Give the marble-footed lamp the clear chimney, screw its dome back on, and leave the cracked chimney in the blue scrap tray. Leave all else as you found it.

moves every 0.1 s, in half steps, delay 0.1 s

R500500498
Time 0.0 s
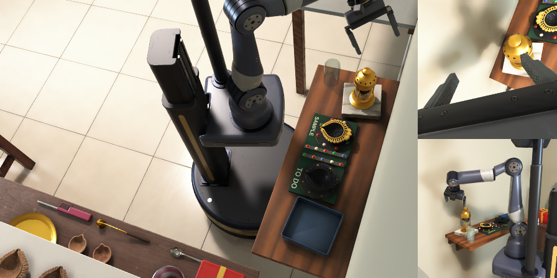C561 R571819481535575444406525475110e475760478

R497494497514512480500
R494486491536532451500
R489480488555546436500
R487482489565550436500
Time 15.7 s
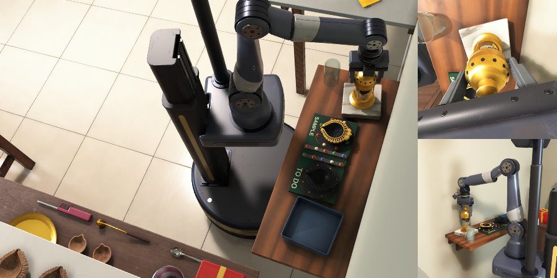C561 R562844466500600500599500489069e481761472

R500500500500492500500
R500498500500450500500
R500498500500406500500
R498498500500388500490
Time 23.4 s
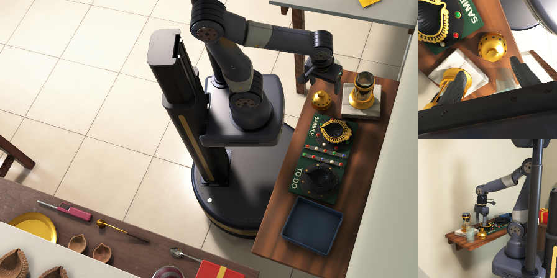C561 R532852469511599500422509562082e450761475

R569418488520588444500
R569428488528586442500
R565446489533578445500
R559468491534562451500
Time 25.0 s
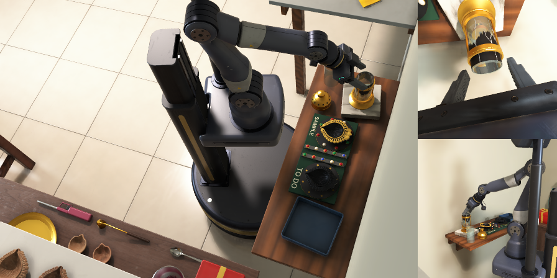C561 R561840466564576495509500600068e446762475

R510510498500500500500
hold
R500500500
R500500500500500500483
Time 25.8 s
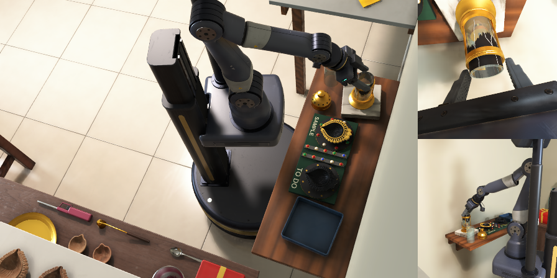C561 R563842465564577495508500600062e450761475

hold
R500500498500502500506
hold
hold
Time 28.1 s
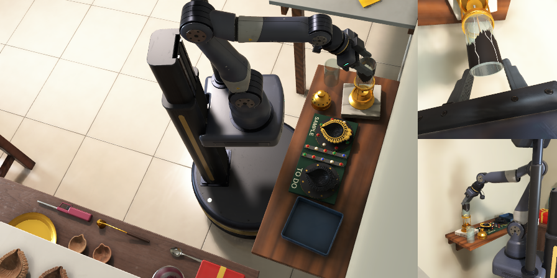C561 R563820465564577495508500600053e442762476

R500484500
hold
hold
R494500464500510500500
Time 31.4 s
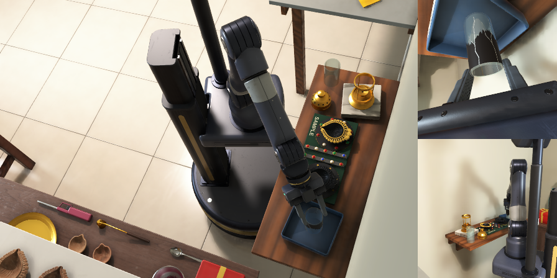C561 R512856357524576440593500537060e472761456

hold
hold
hold
R496486509
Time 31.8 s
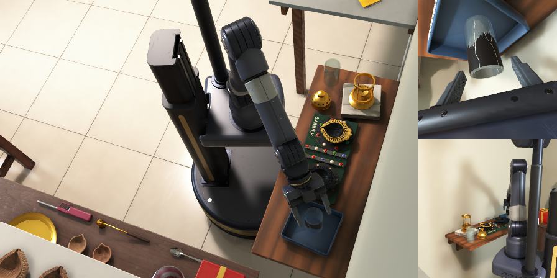C561 R512856358524577440593500537080e472761456

R493464524500498500500
R497446548500496500510
R508436572500492500500
R526442586500488502500
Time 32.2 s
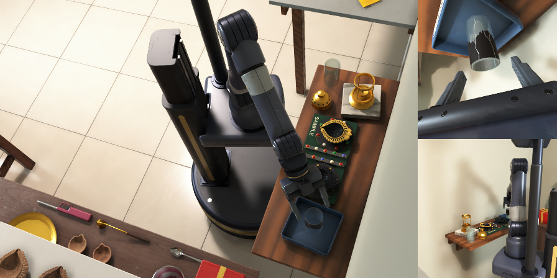C561 R511849363525576441592500539085e469760464

R546458594502482502500
R561474595502478502500
R569484597502474502500
R571486597502472500500
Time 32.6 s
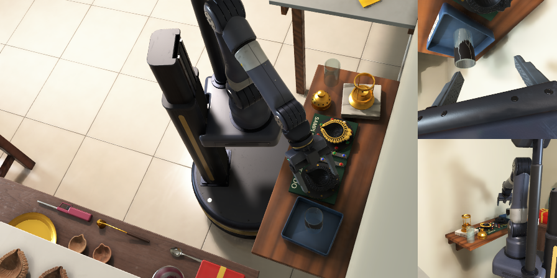C561 R522839385532577445586501551090e459760483

R570488599504472499500
R568488601504470501500
R564490602502468502500
R559492606502470502500
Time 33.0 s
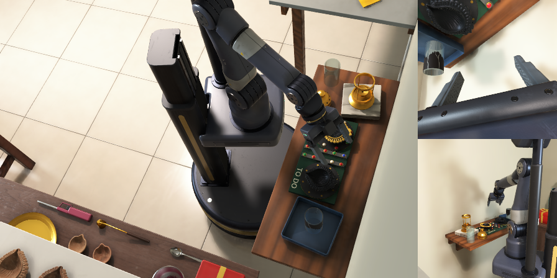C561 R534836404541578453575500566090e452761486

R551496609502472500500
R546498611502472500500
R538500612502474500500
R530504616502476500500
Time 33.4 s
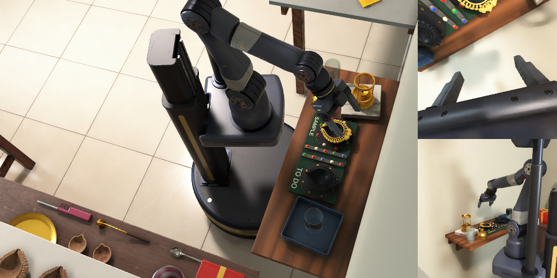C561 R546835430550579464558501581090e442763483

R523506618502476500500
R512510618502476500500
R500512619502476500500
R485514616502476500500
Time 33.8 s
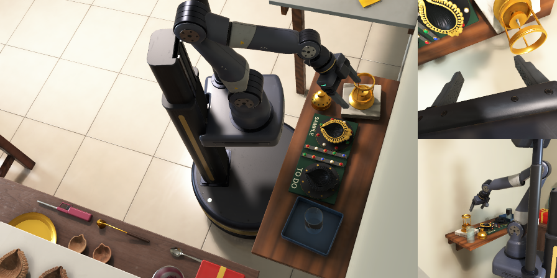C561 R549837456556578473544500590090e436764474

R472518613500474500500
R459522608500474500500
R445524603502474502500
R442524589502474502500
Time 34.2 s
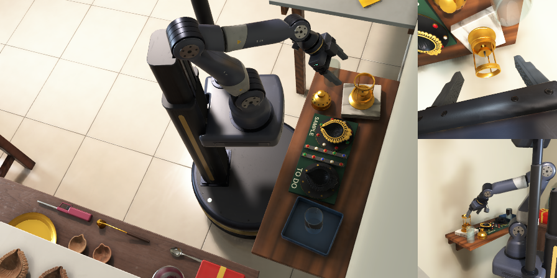C561 R543840477559578481529501596090e433766463

R449520573502476502500
R466514549502484502500
R486508522
hold
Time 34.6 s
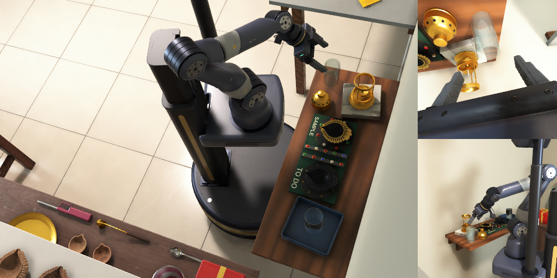C561 R533844492561578491514500599090e433769450

R500500500500498500500
R500500500
hold
R508510498500502500478
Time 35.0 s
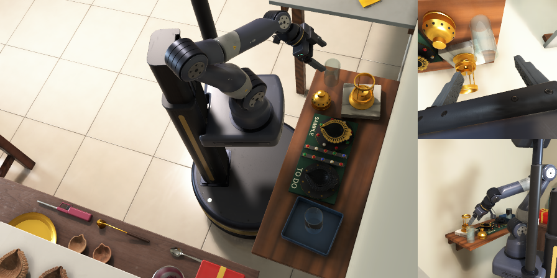C561 R532844493561579492513500599090e433769449

R520524496500504500500
R527536494500506502500
R529536493500506502500
R525532494500504500500
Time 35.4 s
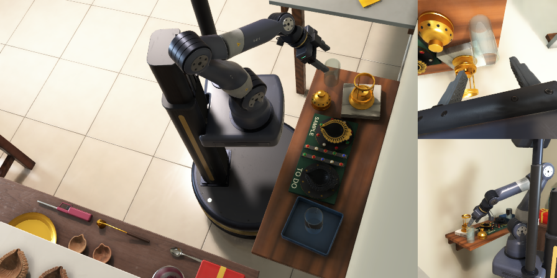C561 R536849492561579490515500599071e437766455

R520524496
R514518497502502500500
R513516495502504500500
R509514496
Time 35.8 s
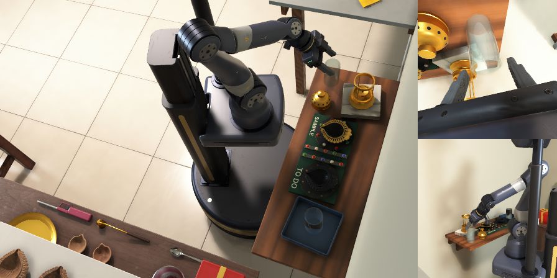C561 R540854491560579489518500598068e444763461

hold
hold
hold
R502500500500500500483
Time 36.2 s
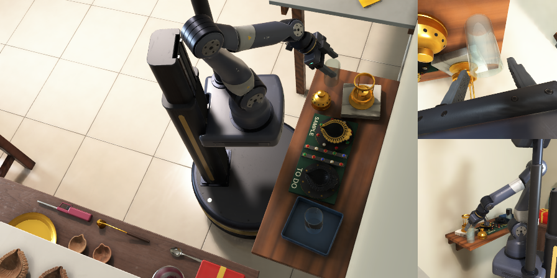C561 R541856491560579489519499598068e446762462

hold
hold
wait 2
R500498498500500500497
hold
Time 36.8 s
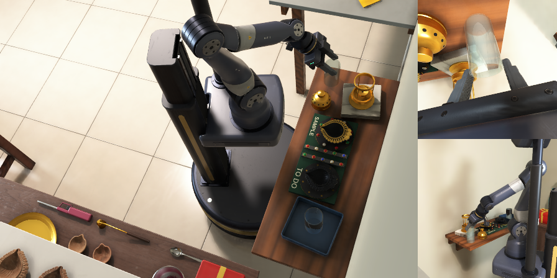C561 R542856491560579489519499598053e446762463

R500500500
R500500500
hold
R500484498
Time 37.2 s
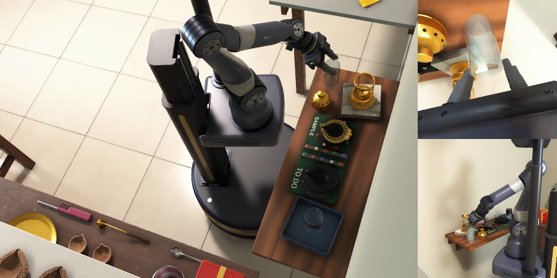C561 R542856491560579489519499598053e446762463

R500458500
R502430498
R505408495500502500500
R509398488500500500500
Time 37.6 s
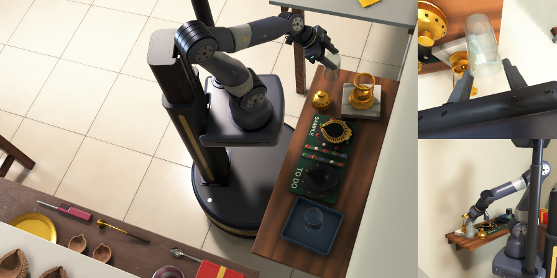C561 R542845491560579489519499598053e441764460

R516396482500492500500
R524400472500488500500
R534410461500488500500
R547430446498490500500
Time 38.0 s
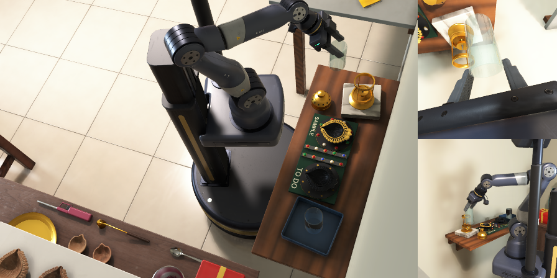C561 R547821485561579493512499599053e431767463

R558458431498494500500
R563480426500496498500
R560496429
R545512445500498498500
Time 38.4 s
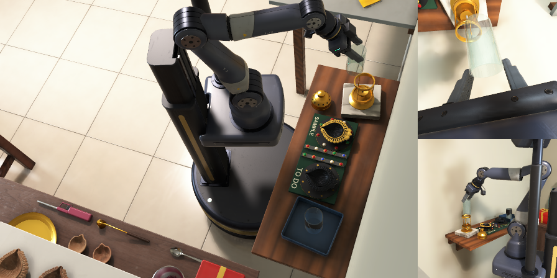C561 R558815472561579495508499600053e437764472

R525526466
R509524486498500500500
hold
hold
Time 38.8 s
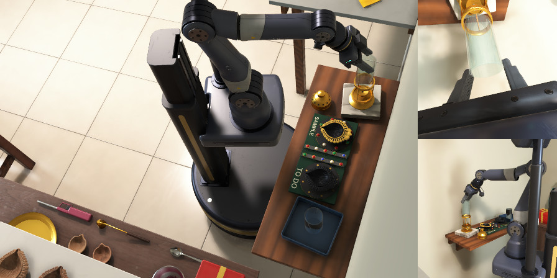C561 R563819465561579495508500600053e444762476

hold
R500510500
R500522500
R500532500
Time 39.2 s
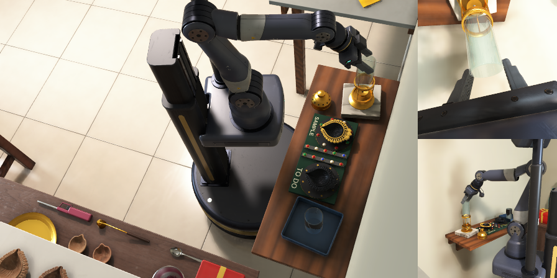C561 R563821466561579495508500600053e444762476

R500542498
R500558498
R500568500
R498560500
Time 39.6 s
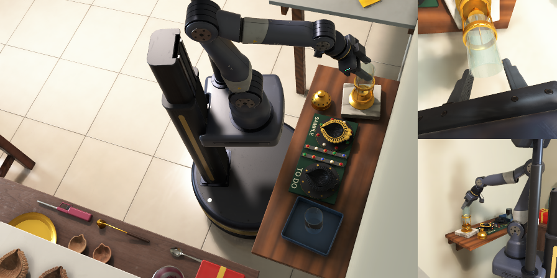C561 R563832466561579495508500600053e446761475

R498546500
R498536498
R498526500
R498514500
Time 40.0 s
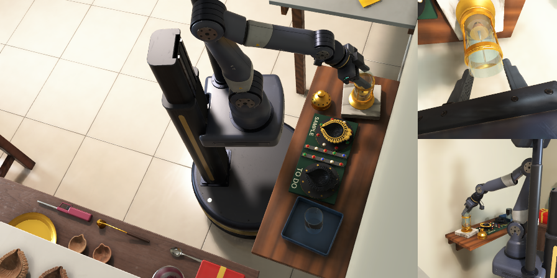C561 R563842466561579495508500600053e451760475

hold
hold
R498504500500500502523
hold
hold
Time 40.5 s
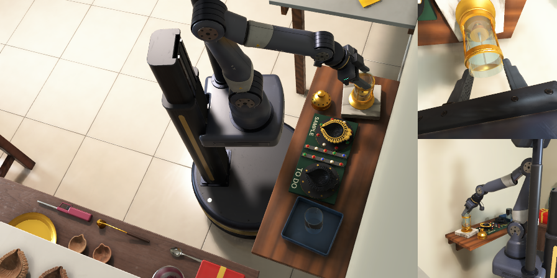C561 R563842466561579495508500600057e451760475

hold
hold
hold
R487488499
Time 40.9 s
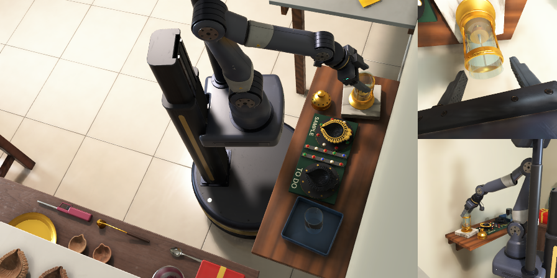C561 R563843466561579495508500600076e451760475

R464466502
R436462506490484510516
R414480511474454529500
R409512513464432541500
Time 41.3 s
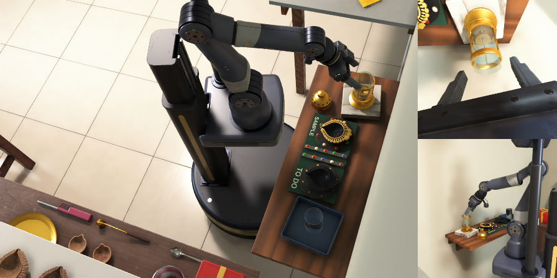C561 R551837467554584496492509599086e438763476

R412546512465424545500
R425568511470416548500
R442574507475408551500
R454576506482406549500
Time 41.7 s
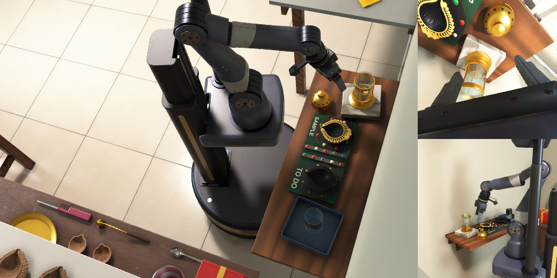C561 R534849469524597499432517571092e442762475

R460576505490412545500
R470558503495434534500
R488526501500470516500
R496506499501492504500
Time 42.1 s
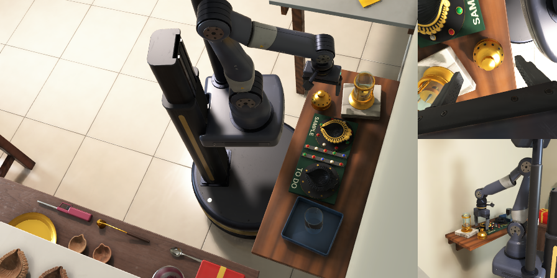C561 R529861470500600500405500532092e454760474

hold
R500498500
hold
hold
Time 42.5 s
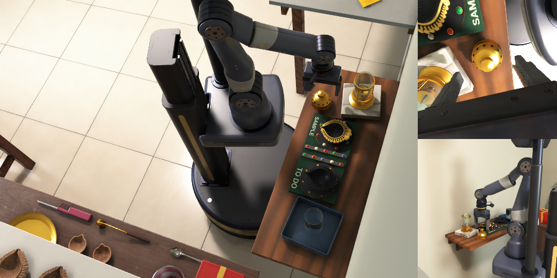C561 R528861470500600500405500531092e456760474

hold
R502498500
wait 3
R498522498
R498546498500500500490
